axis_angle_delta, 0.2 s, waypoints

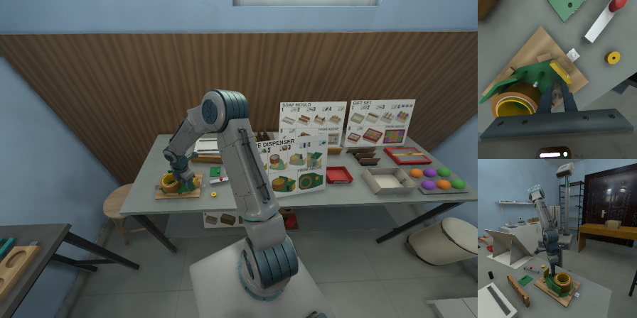R 539 153 59, 0 0 -100, -87 -49 0, 20. Base. Head -25 46. Camera -3 116 731, 63 -29 -72, -42 -91 0

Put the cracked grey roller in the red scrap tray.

position: 0.0 0.0 2.1; rotation: 0.36 -0.77 -0.53 0.1; gripper: 0.0
base: 0.0 0.0 0.0
head: -0.1 0.0
